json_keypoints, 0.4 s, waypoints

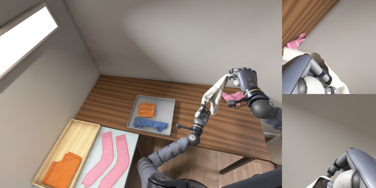R 615 -42 438, 77 23 -59, 59 8 80, 0, tips 16 40 124, 16 54 125, 7 45 63, -10 43 56, -22 42 51. L 568 40 243, 64 -23 73, -70 21 68, 0, tips 14 -39 125, 17 -52 126, 6 -45 63, -10 -43 56, -22 -42 51. Base. Camera 54 213 972, 58 24 -78, 21 -97 -14
{"right": {"points": [522.8, -69.7, 509.1, 609.6, -42.3, 430.3, 621.4, -40.7, 446.4], "thumb": [15.6, 40.5, 123.6], "index": [16.4, 54.4, 124.6], "middle": [6.7, 44.9, 62.7], "ring": [-10.0, 43.3, 55.8], "little": [-21.7, 41.6, 50.7]}, "left": {"points": [491.2, 67.1, 154.7, 561.1, 41.9, 249.5, 575.1, 37.8, 235.9], "thumb": [14.3, -38.5, 125.2], "index": [16.5, -51.7, 125.7], "middle": [6.3, -44.9, 62.8], "ring": [-10.1, -43.4, 55.7], "little": [-21.8, -41.6, 50.7]}, "base": [0.0, 0.0, 0.000]}

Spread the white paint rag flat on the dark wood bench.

{"right": {"points": [525.4, -93.1, 499.2, 611.2, -67.8, 418.6, 623.2, -66.0, 434.4], "thumb": [18.5, 68.1, 110.3], "index": [22.1, 27.3, 109.7], "middle": [6.6, 44.6, 62.8], "ring": [-10.3, 42.8, 56.1], "little": [-21.3, 41.6, 50.7]}, "left": {"points": [505.3, 98.9, 162.6, 569.4, 53.3, 253.8, 581.1, 45.7, 239.6], "thumb": [19.3, -72.2, 108.5], "index": [23.3, -19.7, 107.8], "middle": [6.3, -44.2, 63.3], "ring": [-10.4, -42.8, 55.7], "little": [-21.3, -41.4, 51.0]}}
